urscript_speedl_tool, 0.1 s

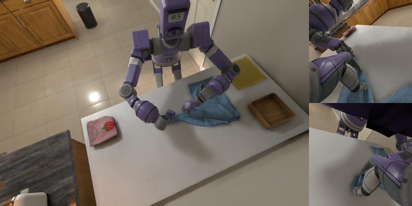R 7 1001 401, 1 100 0, 47 -1 88, 28, tips 15 16 124, 15 74 125, 6 44 74, -10 40 66. L 148 1006 472, 0 100 -1, 97 0 26, 24, tips 15 -20 124, 15 -74 125, 6 -43 74, -10 -40 66. Base. Camera 1833, -8 88 47, 100 9 0

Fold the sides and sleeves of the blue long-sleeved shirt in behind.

speedl(in_tool([0.001, -0.005, 0.019, 0.07, 0.01, -0.16]), a=5) # right
rq_move(189) # right
set_thumb([0.000, 0.000, 0.000]) # right
set_index([0.000, 0.000, 0.000]) # right
set_middle([0.000, 0.000, 0.000]) # right
set_ring([0.000, 0.000, 0.000]) # right
speedl(in_tool([-0.001, -0.005, 0.005, 0.00, 0.00, 0.00]), a=5) # left
rq_move(192) # left
set_thumb([0.000, 0.000, 0.000]) # left
set_index([0.000, 0.000, 0.000]) # left
set_middle([0.000, 0.000, 0.000]) # left
set_ring([0.000, 0.000, 0.000]) # left
set_base([0.000, 0.000, 0.00])
